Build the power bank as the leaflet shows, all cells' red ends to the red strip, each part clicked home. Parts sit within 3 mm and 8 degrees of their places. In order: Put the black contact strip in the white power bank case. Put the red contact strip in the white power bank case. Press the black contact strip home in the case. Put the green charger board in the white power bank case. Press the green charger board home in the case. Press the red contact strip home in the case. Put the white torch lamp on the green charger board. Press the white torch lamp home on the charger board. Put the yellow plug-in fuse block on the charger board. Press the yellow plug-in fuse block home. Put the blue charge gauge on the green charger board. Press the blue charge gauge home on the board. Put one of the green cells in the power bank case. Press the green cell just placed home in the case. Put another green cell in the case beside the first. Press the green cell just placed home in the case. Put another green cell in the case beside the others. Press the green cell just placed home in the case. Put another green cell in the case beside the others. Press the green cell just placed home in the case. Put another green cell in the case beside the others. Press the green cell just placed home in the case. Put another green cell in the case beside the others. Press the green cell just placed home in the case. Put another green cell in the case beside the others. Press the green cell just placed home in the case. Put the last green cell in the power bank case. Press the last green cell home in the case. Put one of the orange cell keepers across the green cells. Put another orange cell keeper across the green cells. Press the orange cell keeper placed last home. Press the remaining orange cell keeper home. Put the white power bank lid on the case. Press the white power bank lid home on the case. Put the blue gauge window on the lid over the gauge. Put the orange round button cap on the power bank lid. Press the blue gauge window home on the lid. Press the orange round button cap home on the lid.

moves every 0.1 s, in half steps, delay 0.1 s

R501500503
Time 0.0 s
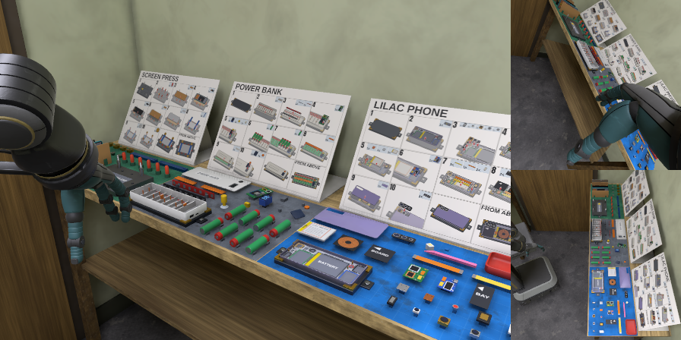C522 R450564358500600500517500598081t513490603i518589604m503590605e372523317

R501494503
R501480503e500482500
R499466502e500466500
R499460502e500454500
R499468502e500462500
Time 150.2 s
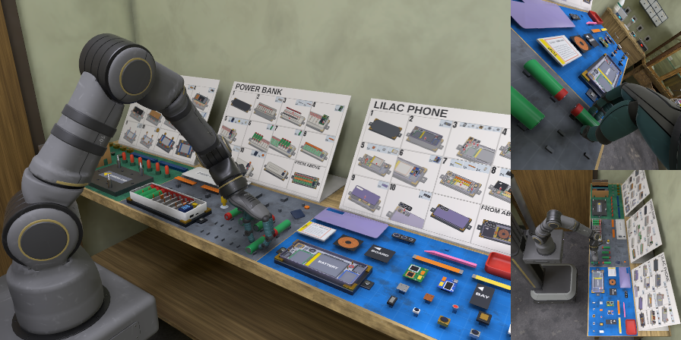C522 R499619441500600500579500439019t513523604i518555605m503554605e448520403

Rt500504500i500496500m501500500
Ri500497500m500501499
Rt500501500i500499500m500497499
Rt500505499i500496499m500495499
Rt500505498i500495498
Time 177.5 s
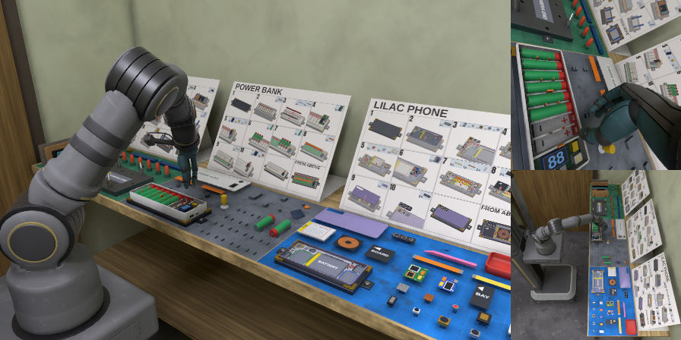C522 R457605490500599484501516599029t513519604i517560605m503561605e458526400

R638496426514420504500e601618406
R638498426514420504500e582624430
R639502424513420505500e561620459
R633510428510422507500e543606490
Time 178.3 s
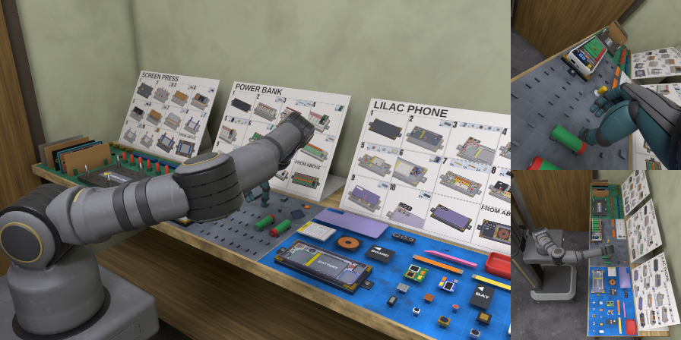C522 R499608467500600500425500566031t512517604i517561605m504561605e482560383

R517538492
hold
R500504500
hold
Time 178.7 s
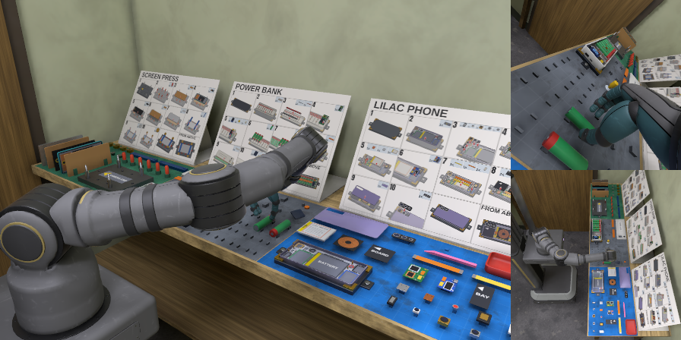C522 R503614465499600500420499561031t512517604i517561605m504561605e483566386

hold
R500516500
R500532500
R500530500
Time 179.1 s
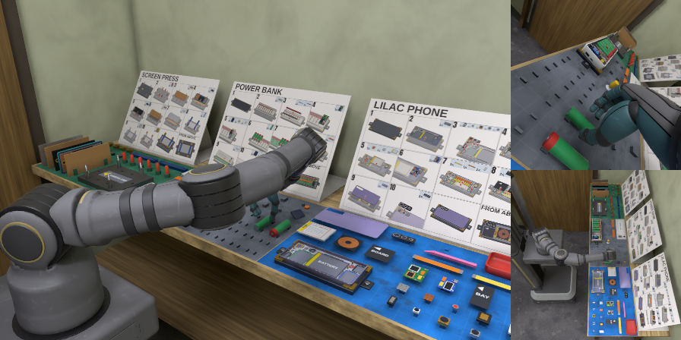C522 R502615465499600500421499561031t512517604i517561605m504561605e483566386

R500518500
hold
hold
hold
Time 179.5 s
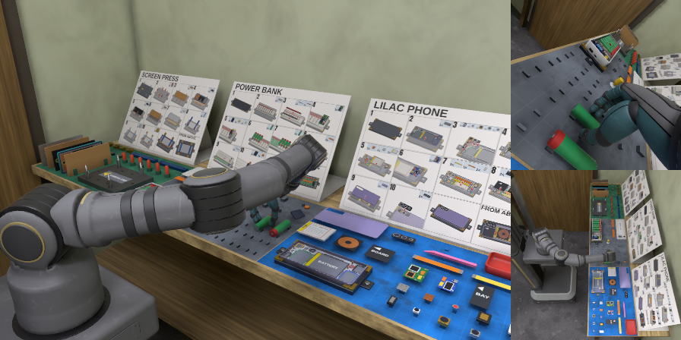C522 R502619465499600500421499561031t512517604i517561605m504561605e483567386

Rt500503500i500497500m500497500
Rt500505500i500495500m500495500
Ri500495500m500494500
Rt500504500i500495500m500494500
Rt500504500i500495500m500494500
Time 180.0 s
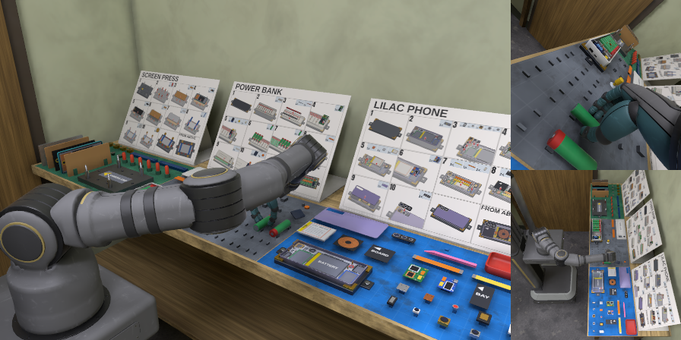C522 R502619465499600500421499561022t513522604i517556605m504556606e483567386

Ri500495500m500494500
Rt500503500i500494500m500494500
Rt500499500i500499499m500498499
Rt500504499i500497499
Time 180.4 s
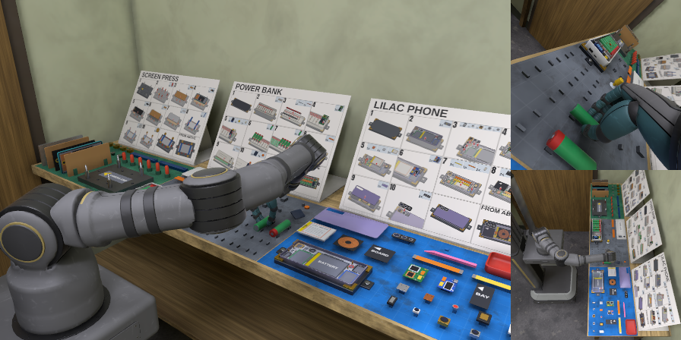C522 R502619465499600500421499561015t513524605i518552606m504551606e483567386

Rt501507498i500496498m500498498
R503498499
R500490500i500495499m500496499
R500480500
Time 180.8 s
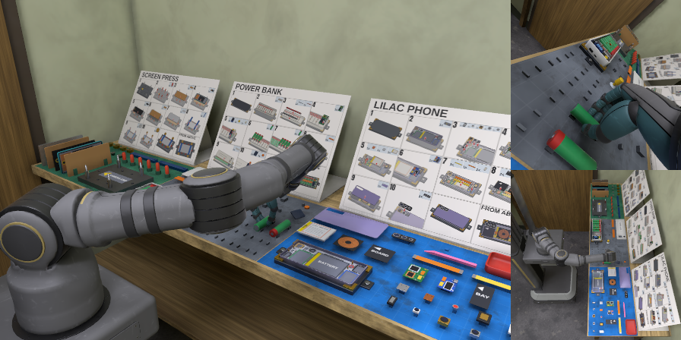C522 R502619465499600500421499561014t513525604i518552605m503552605e483567386

R500464500t500506499
R500454500m500497499
R500460500
hold
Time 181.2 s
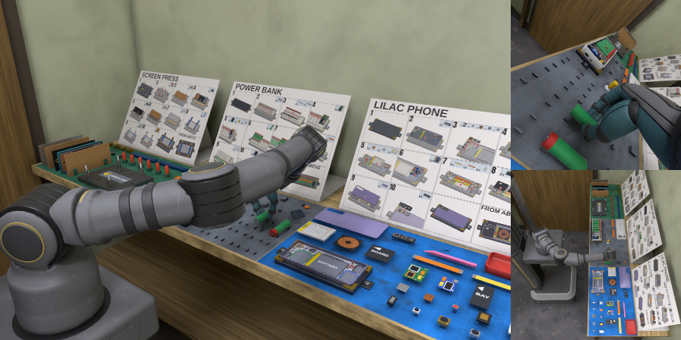C522 R502613465500600500421500561014t513524604i518551605m503551606e483565386

hold
hold
hold
R477476508
R449454518
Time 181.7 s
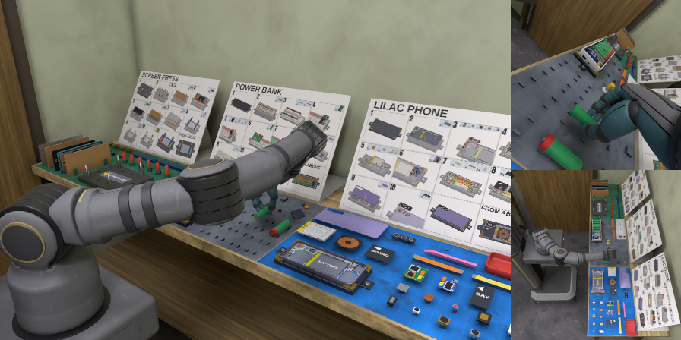C522 R502611465499600500421499561014t513524605i518551605m503551606e482564386

R408454533e494468489
R377472544e494474489
R356490552e494476499
R348498555500500500500e493478510
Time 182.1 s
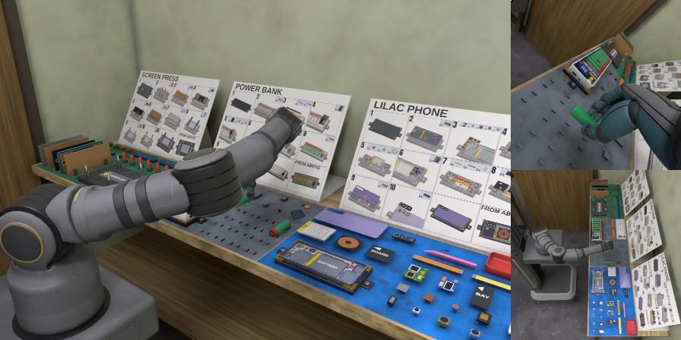C522 R487605471500600500421500561014t513524605i518551605m503551606e482559385

R347502554e492478523
R349508553e491478535
R364514549499500502500e491482542
R383520541e490486544
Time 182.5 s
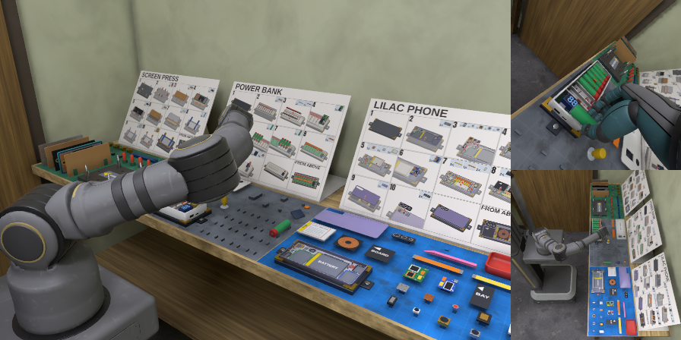C522 R462605480500600499421501561014t513524605i518551605m503551606e480555388

R411522532e493494538
R436522523
R464524513
R484524506
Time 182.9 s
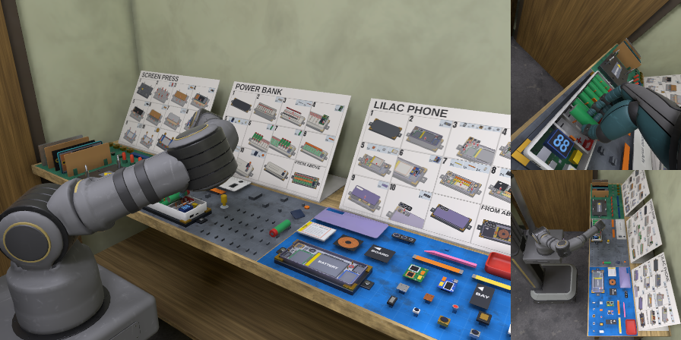C522 R447609485500600499421501561014t513524605i518551605m503551606e479553394

R495518502
hold
hold
hold
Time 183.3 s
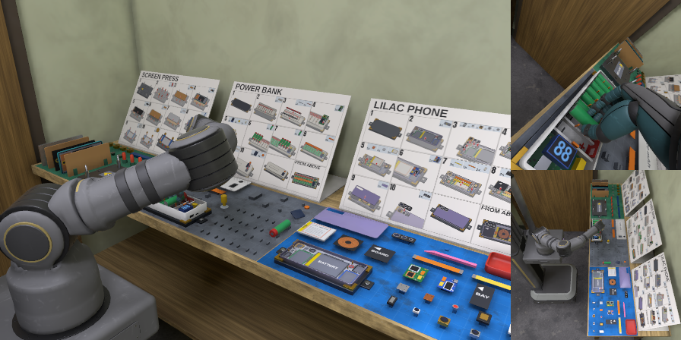C522 R445612486500600499421500561014t513524605i518551605m503551606e479554396

hold
Rt500504499i500498499m500499499
R502496501t500501500i500499500m500499500
Rt500499500i500501500m500501500
R502494501500506500500t500498500i500502500m500502500
R502488505497530497500t500498500i500503500m500503500
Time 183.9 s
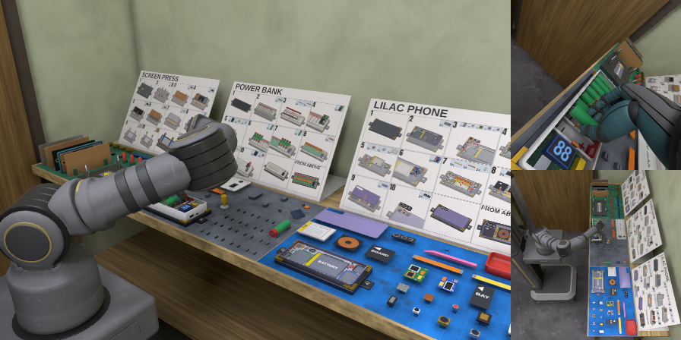C522 R445612486499600499421500561016t513523605i518551606m503551606e479554396

R505484513492562492500t500496500i500506500m500506500
R507486520489592489500t500491500i500511500m500511500
R509494525485610489500t500491500i500511500m500511500
R510500528484620491500t500494500e380370542
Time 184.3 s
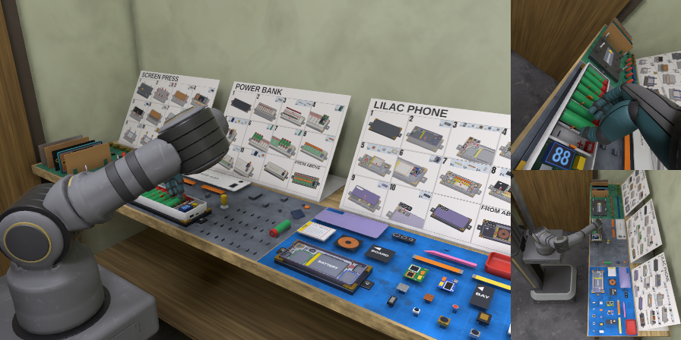C522 R446610487502600495441506581026t513519605i518558606m503558606e474543395

R512500529483620495500
R512504527486604496500
R511508520492582499500
R508516512496550500500
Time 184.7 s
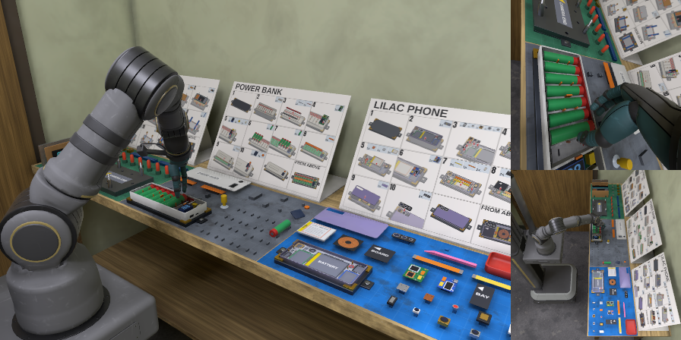C522 R448611491499599483504517598039t512513605i518564605m503565606e455525404

R504520506
R504522502498508499500
R501526498
R501530498t501502500
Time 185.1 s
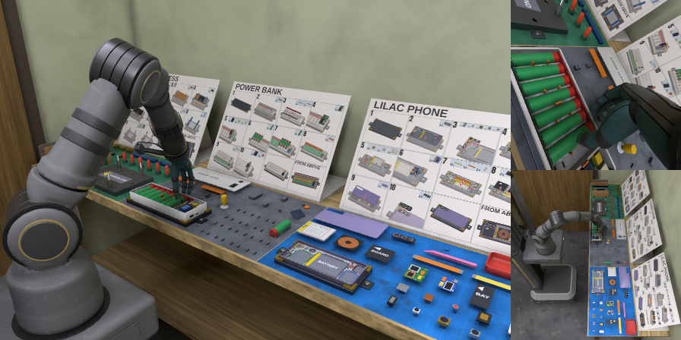C522 R448613493495598482526519595041t512511605i518565606m503566606e449523408

R499530497t502502500
hold
R500526496502500501500t503505500
R501526494
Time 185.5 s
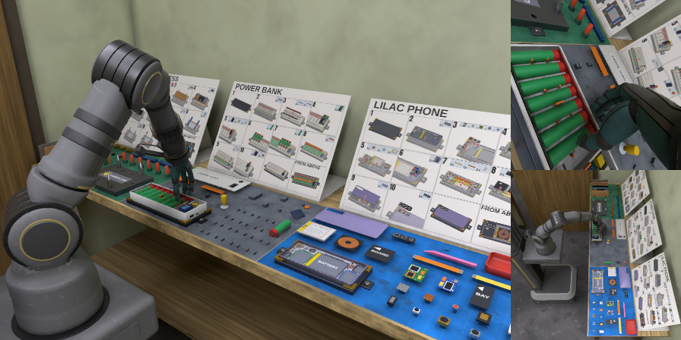C522 R448614494495598481526520595043t510510604i518565606m503566606e450524410

Rt505506501
Rt505507501
Rt506508501
R501512494t503507501i500496500m500496500
R501488494
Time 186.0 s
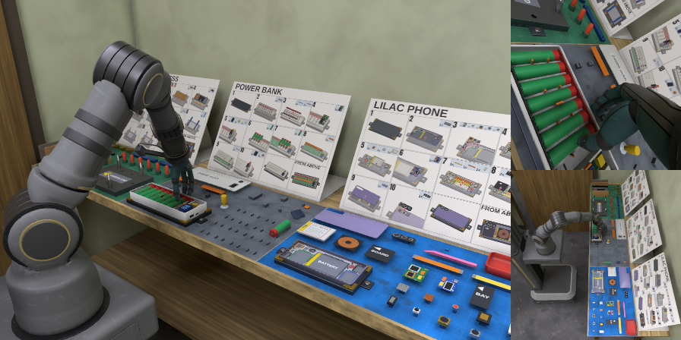C522 R448615494495598480526521594043t510510604i518565606m503566606e450524410

R508462492505496498500
R517438490505490498500t502505500
R546436474505476498500t501507499i500494499m500497499e528492440
R583456453506454501500t500501500i500499500m500499500
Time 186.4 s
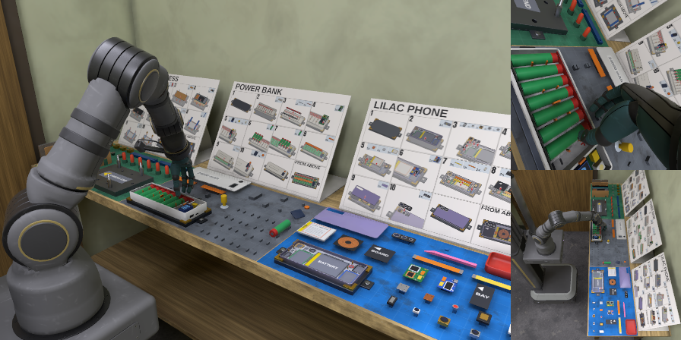C522 R449610492496598481524519595033t513516605i518561606m503562606e449522406

R618478433511438500500i500501500
R637490423513426501500m500501500
R645494420514424502500t500499500
R647496419514422504500
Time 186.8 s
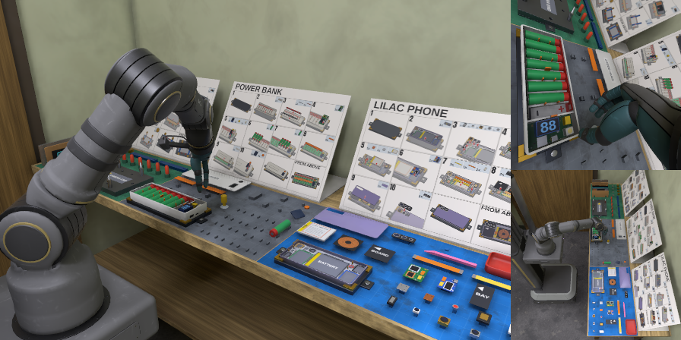C522 R466604483501599485494515599030t513518605i518561605m503561605e462528391

R648500417513422505500e582628435
R648502417511422505500e563622468
R640510420508424506500
R632524425508428506500
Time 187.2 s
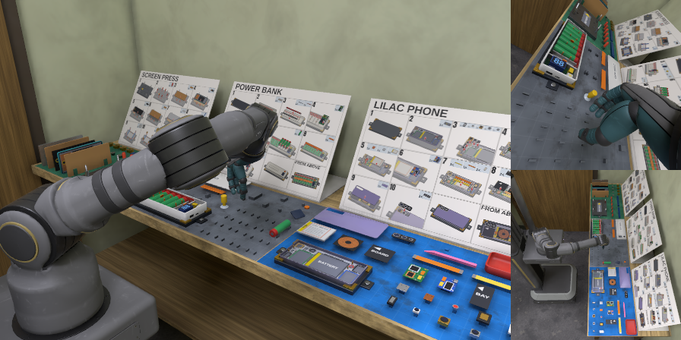C522 R491603470503600495451506587031t513517605i518561605m503561605e477548378

R606542441506440507500
R571560461502458505500
R537558479499476502500
R514538493
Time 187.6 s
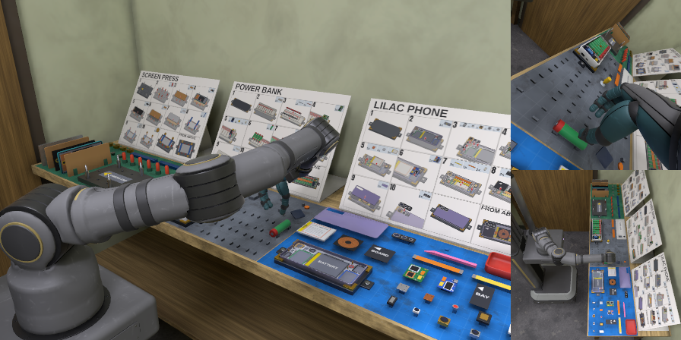C522 R510609459500600500424500565031t513517605i518561605m503561605e482562384

hold
R500504500
hold
hold
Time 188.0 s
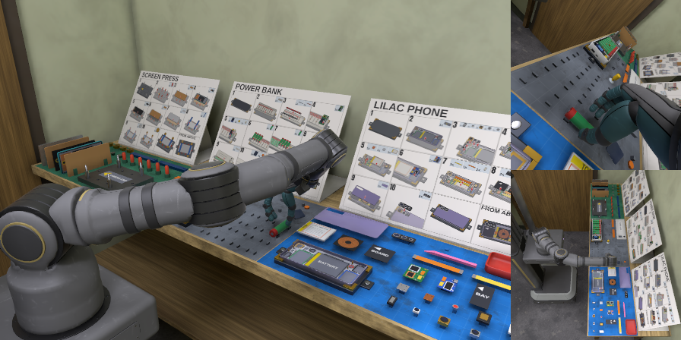C522 R512614458500600500421500561031t513517605i518561605m503561605e483565386

R500516500
R500532500500498500500
R500532500
hold
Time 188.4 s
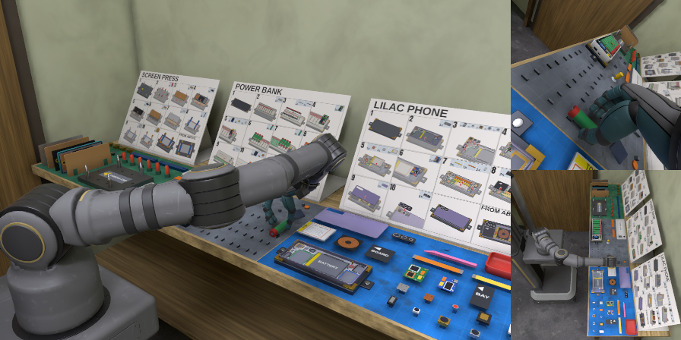C522 R512617458500600500420500560031t513517605i518561605m503561605e483565386

hold
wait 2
Rt500506500i500495500m500495500
hold
Rt500506500i500495500m500495500
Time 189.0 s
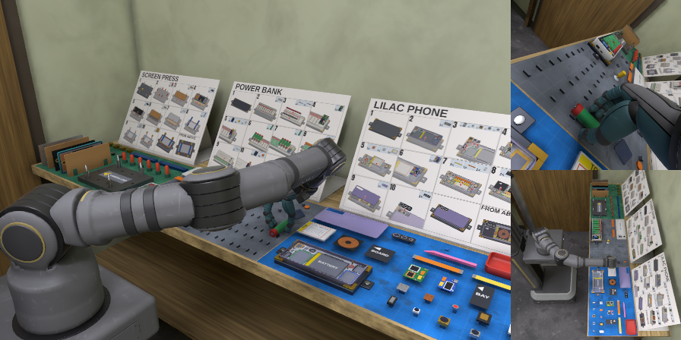C522 R512619458500600500420500560029t513518605i518560605m503560605e483566387

Rt500505500i500494500m500495500
Rt500504500i500495500m500495500
Rt500505500i500494500m500495500
Rt500501500i500498500m500499500
